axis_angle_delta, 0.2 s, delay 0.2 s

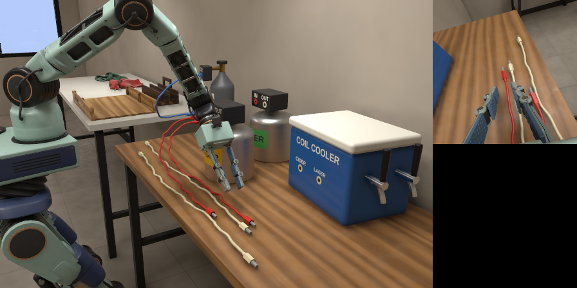R 439 -357 89, -10 -66 -75, -99 14 1, 31. Base. Camera -205 -1123 542, 58 75 -32, 79 -61 -1

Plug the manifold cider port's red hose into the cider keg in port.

position: -0.5 -4.3 -2.7; rotation: 0.73 -0.38 0.57 0.7; gripper: 2.3
base: 0.0 0.0 0.0
